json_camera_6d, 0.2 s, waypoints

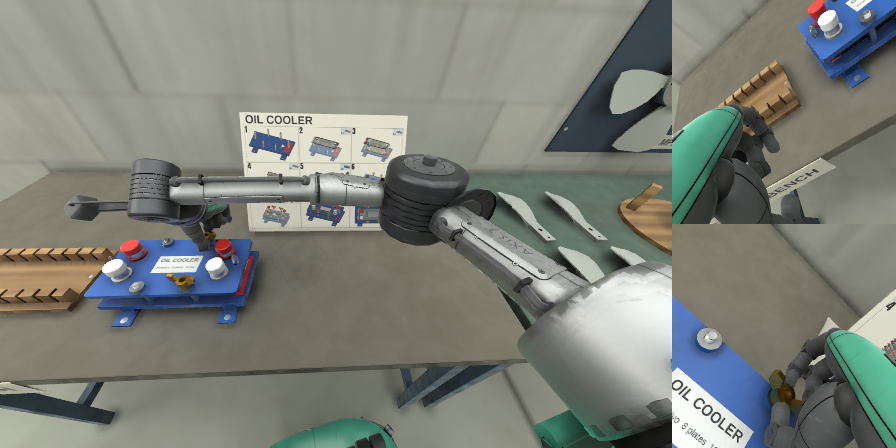R -269 33 481, -5 73 69, -23 -68 70, 6, tips 18 31 107, 18 60 108, 7 45 63, -10 43 56, -22 42 51. L -521 200 228, -3 73 69, 9 69 -72, 27, tips 16 -18 107, 16 -76 108, 7 -43 74, -10 -40 66, -22 -39 60. Base. Head -15 36. Camera 1298, 3 -73 -68
{"right": {"position": [-0.269, 0.033, 0.481], "rotation": [-0.972, 0.126, -0.197, -0.229, -0.676, 0.701], "gripper": 0.006, "thumb": [0.018, 0.031, 0.107], "index": [0.018, 0.060, 0.108], "middle": [0.007, 0.045, 0.063], "ring": [-0.010, 0.043, 0.056], "little": [-0.022, 0.042, 0.051]}, "left": {"position": [-0.521, 0.200, 0.228], "rotation": [0.995, -0.039, 0.087, 0.090, 0.685, -0.723], "gripper": 0.027, "thumb": [0.016, -0.018, 0.107], "index": [0.016, -0.076, 0.108], "middle": [0.007, -0.043, 0.074], "ring": [-0.010, -0.040, 0.066], "little": [-0.022, -0.039, 0.060]}, "base": [0.000, 0.000, 0.000], "head": [-0.263, 0.629]}

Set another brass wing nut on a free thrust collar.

{"right": {"position": [-0.269, 0.036, 0.482], "rotation": [-0.998, -0.058, -0.002, 0.039, -0.687, 0.726], "gripper": 0.000, "thumb": [0.019, 0.039, 0.103], "index": [0.020, 0.051, 0.103], "middle": [0.007, 0.045, 0.062], "ring": [-0.011, 0.042, 0.056], "little": [-0.022, 0.042, 0.050]}, "left": {"position": [-0.522, 0.200, 0.228], "rotation": [0.995, -0.039, 0.087, 0.090, 0.685, -0.723], "gripper": 0.028, "thumb": [0.016, -0.018, 0.107], "index": [0.016, -0.076, 0.108], "middle": [0.007, -0.043, 0.074], "ring": [-0.010, -0.040, 0.065], "little": [-0.022, -0.039, 0.060]}, "base": [0.000, 0.000, 0.000], "head": [-0.263, 0.629]}
